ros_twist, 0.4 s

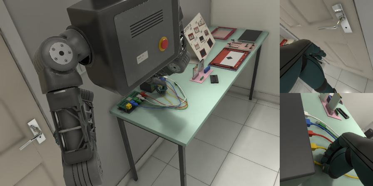R 317 -491 15, 2 -1 -100, -56 -83 0, 0, tips 16 43 121, 23 57 124, 6 56 123, -10 41 64. L 262 215 237, 0 0 -100, -58 -82 1, 96, tips 15 12 123, 21 -106 124, 4 -106 125, -13 -107 122. Base. Camera -534 493 949, 60 -56 -58, -74 -65 -14

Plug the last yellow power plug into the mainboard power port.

right_twist: {linear: {x: 0.000, y: 0.000, z: -0.001}, angular: {x: 0.00, y: 0.00, z: 0.00}}
right_gripper: {position: 0.013}
right_thumb: {thumb_x: -0.002, thumb_y: -0.013, thumb_z: 0.006}
right_index: {index_x: 0.003, index_y: 0.010, index_z: 0.006}
right_middle: {middle_x: 0.000, middle_y: 0.004, middle_z: 0.004}
right_ring: {ring_x: 0.000, ring_y: 0.001, ring_z: 0.003}
left_twist: {linear: {x: 0.000, y: 0.000, z: 0.000}, angular: {x: 0.00, y: 0.00, z: 0.00}}
left_gripper: {position: 0.096}
left_thumb: {thumb_x: 0.000, thumb_y: 0.000, thumb_z: 0.000}
left_index: {index_x: 0.000, index_y: 0.000, index_z: 0.000}
left_middle: {middle_x: 0.000, middle_y: 0.000, middle_z: 0.000}
left_ring: {ring_x: 0.000, ring_y: 0.000, ring_z: 0.000}
cmd_vel: {linear: {x: 0.000, y: 0.000}, angular: {z: 0.000}}
